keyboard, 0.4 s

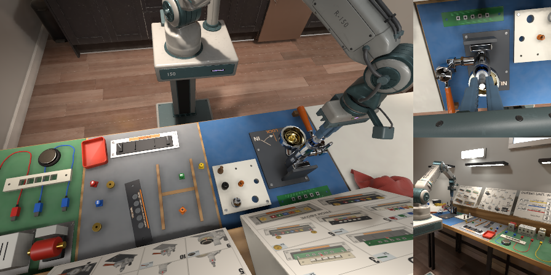R 350 453 285, 0 100 0, -98 0 -20, 11. Base. Camera 707, 5 87 50, 100 -6 0

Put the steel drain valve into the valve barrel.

> f10 s1 j1 x5
